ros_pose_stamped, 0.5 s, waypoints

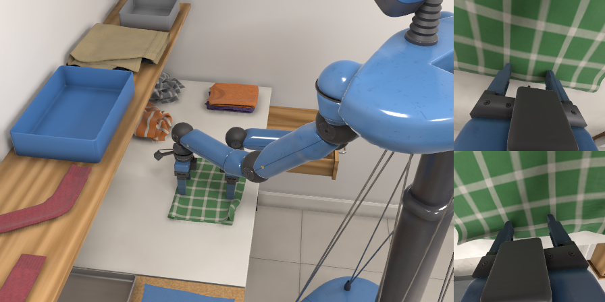R 502 173 778, 4 4 -100, 66 -75 0, 72. L 631 283 777, 0 0 -100, -65 76 0, 72. Base. Camera -553 1180 2083, 58 -54 -62, -67 -74 2
right_pose: {position: {x: 0.5024, y: 0.1735, z: 0.7781}, orientation: {x: -0.936, y: -0.350, z: -0.025, w: 0.012}}
right_gripper: {position: 0.0724}
left_pose: {position: {x: 0.6311, y: 0.2830, z: 0.7771}, orientation: {x: -0.346, y: 0.938, z: 0.001, w: 0.000}}
left_gripper: {position: 0.0725}
base: {forward: 0.0000, left: 0.0000, turn_left: 0.000}

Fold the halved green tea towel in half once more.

right_pose: {position: {x: 0.5028, y: 0.1736, z: 0.7729}, orientation: {x: -0.936, y: -0.350, z: -0.026, w: 0.012}}
right_gripper: {position: 0.0714}
left_pose: {position: {x: 0.6316, y: 0.2831, z: 0.7727}, orientation: {x: -0.346, y: 0.938, z: 0.001, w: 0.000}}
left_gripper: {position: 0.0695}
base: {forward: 0.0001, left: 0.0001, turn_left: -0.001}
